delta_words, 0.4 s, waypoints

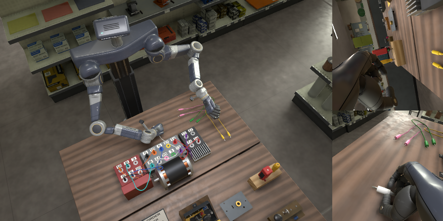R -164 1582 863, -25 89 38, 83 0 55, 6, tips 17 32 105, 18 63 107, 6 44 73, -10 40 65, -21 39 59. L 271 1385 858, 84 53 -11, 12 0 99, 15, tips 17 -26 107, 17 -67 107, 6 -43 74, -10 -40 66, -21 -39 59. Base. Camera 1587, -5 84 54, 100 5 0

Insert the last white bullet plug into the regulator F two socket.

R right 1 down 11 close 5t500504501i501494501m500500501r500500501l500500501 L down 1 open 1t500500500i500500500m500500500r500500500l500500500 B500500500
